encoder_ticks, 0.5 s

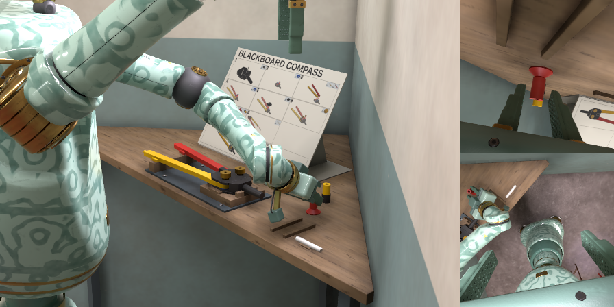R joints 140 17 -105 76 -94 124 -161, 472 -86 444, 0 0 -100, -10 -100 0, 110. L joints 76 16 -100 80 60 -114 -27, 599 161 41, 61 51 -61, -63 77 2, 31. Torso joints 328. Base. Camera 169 -1223 662, 17 93 -34, 98 -17 0
3638,2243,854,2908,981,3454,214,110,2909,2225,910,2957,2735,749,1740,31,328,0,0,2048

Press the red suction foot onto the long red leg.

3638,2244,854,2908,981,3454,214,110,2900,2223,897,2933,2702,792,1725,31,328,0,0,2048
